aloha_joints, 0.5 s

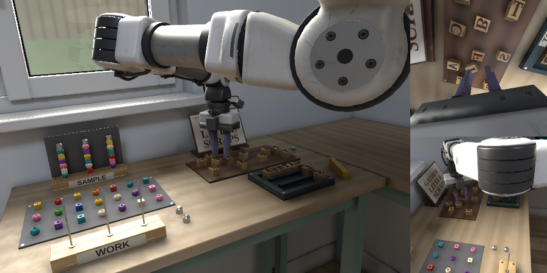R joints -13 96 104 96 85 76 2, 683 -289 47, -1 0 -100, -99 -13 1, 30. Torso joints 631. Base. Camera 129 339 336, 67 -69 -27, -72 -69 -6
[-0.234, 1.681, 1.812, 1.677, 1.478, 1.325, 0.026, 0.27, 0.631, 0.000, 0.000, 0.000]

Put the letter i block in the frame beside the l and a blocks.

[-0.235, 1.674, 1.823, 1.629, 1.477, 1.315, -0.105, 0.27, 0.631, 0.000, 0.000, 0.000]
